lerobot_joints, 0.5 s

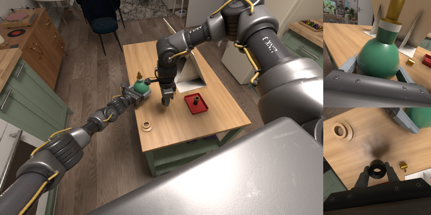R joints 99 27 -123 102 -60 2 -94, 513 -230 86, 0 0 -100, 97 -23 0, 43. L joints 51 -4 -80 41 1 12 -128, 683 -159 46, 53 -82 -22, -84 -54 0, 92. Torso joints 826. Base. Head -24 55. Camera 116 -30 651, 53 -24 -82, -41 -91 0
{"right_j1.pos": 98.6, "right_j2.pos": 27.4, "right_j3.pos": -122.9, "right_j4.pos": 101.7, "right_j5.pos": -60.2, "right_j6.pos": 1.6, "right_j7.pos": -94.0, "right_grip.pos": 39, "left_j1.pos": 50.9, "left_j2.pos": -3.6, "left_j3.pos": -80.0, "left_j4.pos": 41.3, "left_j5.pos": 1.4, "left_j6.pos": 12.1, "left_j7.pos": -128.3, "left_grip.pos": 83, "t1.pos": 825.8, "forward.pos": 0.0, "left.pos": 0.0, "turn_left.pos": 0.0, "pan.pos": -24.2, "tilt.pos": 54.7}

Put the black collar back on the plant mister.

{"right_j1.pos": 106.6, "right_j2.pos": 21.5, "right_j3.pos": -122.4, "right_j4.pos": 92.3, "right_j5.pos": -63.1, "right_j6.pos": 14.3, "right_j7.pos": -117.6, "right_grip.pos": 30, "left_j1.pos": 50.9, "left_j2.pos": -3.6, "left_j3.pos": -80.0, "left_j4.pos": 41.3, "left_j5.pos": 1.3, "left_j6.pos": 12.0, "left_j7.pos": -128.3, "left_grip.pos": 74, "t1.pos": 825.7, "forward.pos": 0.0, "left.pos": 0.0, "turn_left.pos": 0.0, "pan.pos": -24.2, "tilt.pos": 54.7}
